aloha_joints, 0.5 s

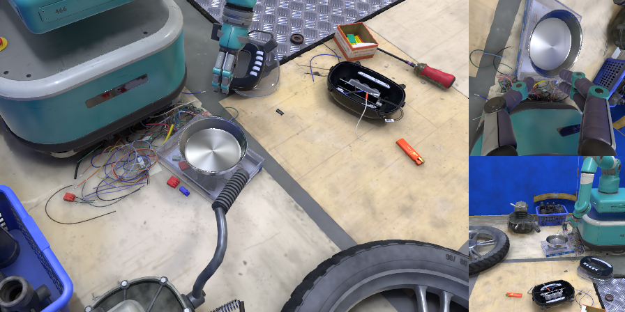R joints -51 66 105 -71 39 154, 354 186 180, 29 -41 -87, 49 -72 50, 30, tips 0 -23 122, 10 21 123, -10 22 123. Torso joints 25. Camera 800 -178 760, -41 38 -83, 61 79 6
[-0.884, 1.144, 1.833, -1.231, 0.680, 2.695, 0.28, 0.000, -0.023, 0.122, 0.010, 0.021, 0.123, -0.010, 0.022, 0.123, 0.025]

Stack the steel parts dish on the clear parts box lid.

[-0.884, 1.009, 1.901, -1.153, 0.728, 2.575, 0.28, 0.000, -0.023, 0.122, 0.010, 0.022, 0.123, -0.010, 0.021, 0.123, 0.025]
